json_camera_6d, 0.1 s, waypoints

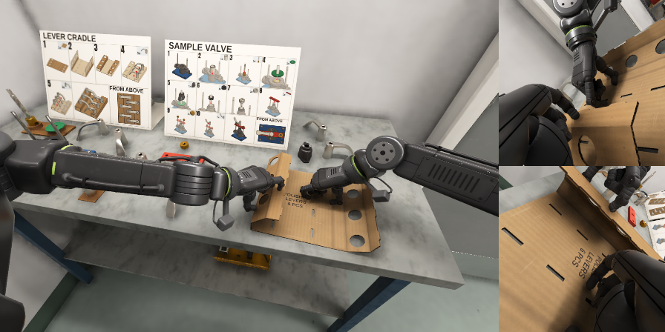R 179 92 585, -1 72 69, -97 -18 18, 28, tips 13 11 90, 13 68 91, 5 36 62, -8 34 55, -18 33 50. L 40 75 528, 31 55 78, -80 59 -10, 41, tips 13 -4 98, 13 -77 98, 5 -37 62, -9 -34 55, -18 -33 50. Base. Camera 1350, 0 -73 -69
{"right": {"position": [0.179, 0.092, 0.585], "rotation": [-0.256, 0.669, -0.698, -0.967, -0.183, 0.179], "gripper": 0.028, "thumb": [0.013, 0.011, 0.090], "index": [0.013, 0.068, 0.091], "middle": [0.005, 0.036, 0.062], "ring": [-0.008, 0.034, 0.055], "little": [-0.018, 0.033, 0.050]}, "left": {"position": [0.040, 0.075, 0.528], "rotation": [0.510, 0.594, -0.623, -0.803, 0.588, -0.096], "gripper": 0.041, "thumb": [0.013, -0.004, 0.098], "index": [0.013, -0.077, 0.098], "middle": [0.005, -0.037, 0.062], "ring": [-0.009, -0.034, 0.055], "little": [-0.018, -0.033, 0.050]}, "base": [0.000, 0.000, 0.000]}

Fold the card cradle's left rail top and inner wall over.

{"right": {"position": [0.180, 0.099, 0.591], "rotation": [-0.255, 0.664, -0.703, -0.967, -0.178, 0.182], "gripper": 0.034, "thumb": [0.014, 0.009, 0.091], "index": [0.011, 0.075, 0.093], "middle": [0.005, 0.036, 0.062], "ring": [-0.008, 0.034, 0.056], "little": [-0.017, 0.033, 0.049]}, "left": {"position": [0.033, 0.077, 0.554], "rotation": [0.388, 0.634, -0.669, -0.902, 0.410, -0.135], "gripper": 0.041, "thumb": [0.014, -0.003, 0.098], "index": [0.012, -0.074, 0.098], "middle": [0.005, -0.037, 0.061], "ring": [-0.009, -0.034, 0.056], "little": [-0.017, -0.033, 0.050]}, "base": [0.000, -0.001, 0.000]}
